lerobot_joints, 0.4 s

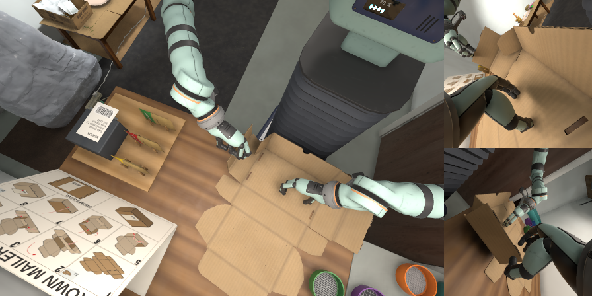R joints 49 61 -51 102 116 -55 -50, 476 -158 117, 25 14 -96, -6 99 13, 16, tips 14 19 91, 14 59 92, 5 36 62. L joints 47 41 -61 98 75 -51 -17, 449 49 14, 23 0 -97, -9 100 -2, 51, tips 10 -7 104, 16 -71 105, 4 -71 105. Torso joints 262. Base. Camera 633 -72 662, -27 -20 -94, -56 83 -2
{"right_j1.pos": 48.7, "right_j2.pos": 61.3, "right_j3.pos": -51.2, "right_j4.pos": 101.7, "right_j5.pos": 115.9, "right_j6.pos": -55.2, "right_j7.pos": -49.7, "right_grip.pos": 20, "right_thumb_x.pos": 14.1, "right_thumb_y.pos": 19.4, "right_thumb_z.pos": 90.9, "right_index_x.pos": 14.2, "right_index_y.pos": 59.3, "right_index_z.pos": 91.6, "right_middle_x.pos": 5.4, "right_middle_y.pos": 36.4, "right_middle_z.pos": 61.8, "left_j1.pos": 47.3, "left_j2.pos": 40.6, "left_j3.pos": -61.5, "left_j4.pos": 98.4, "left_j5.pos": 74.8, "left_j6.pos": -51.3, "left_j7.pos": -16.8, "left_grip.pos": 63, "left_thumb_x.pos": 10.2, "left_thumb_y.pos": -7.5, "left_thumb_z.pos": 103.6, "left_index_x.pos": 15.7, "left_index_y.pos": -71.4, "left_index_z.pos": 104.6, "left_middle_x.pos": 3.6, "left_middle_y.pos": -71.2, "left_middle_z.pos": 105.2, "t1.pos": 262.4, "forward.pos": 0.0, "left.pos": 0.0, "turn_left.pos": 0.0}

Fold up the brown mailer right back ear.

{"right_j1.pos": 53.9, "right_j2.pos": 46.6, "right_j3.pos": -50.1, "right_j4.pos": 73.3, "right_j5.pos": 126.4, "right_j6.pos": -66.3, "right_j7.pos": -64.5, "right_grip.pos": 28, "right_thumb_x.pos": 13.1, "right_thumb_y.pos": 14.6, "right_thumb_z.pos": 90.3, "right_index_x.pos": 13.2, "right_index_y.pos": 64.1, "right_index_z.pos": 91.1, "right_middle_x.pos": 5.4, "right_middle_y.pos": 36.2, "right_middle_z.pos": 62.2, "left_j1.pos": 47.0, "left_j2.pos": 39.7, "left_j3.pos": -62.2, "left_j4.pos": 96.3, "left_j5.pos": 74.3, "left_j6.pos": -51.1, "left_j7.pos": -17.6, "left_grip.pos": 62, "left_thumb_x.pos": 12.9, "left_thumb_y.pos": -8.6, "left_thumb_z.pos": 104.5, "left_index_x.pos": 17.6, "left_index_y.pos": -71.1, "left_index_z.pos": 105.4, "left_middle_x.pos": 3.6, "left_middle_y.pos": -70.5, "left_middle_z.pos": 105.3, "t1.pos": 261.5, "forward.pos": 0.0, "left.pos": 0.0, "turn_left.pos": 0.0}
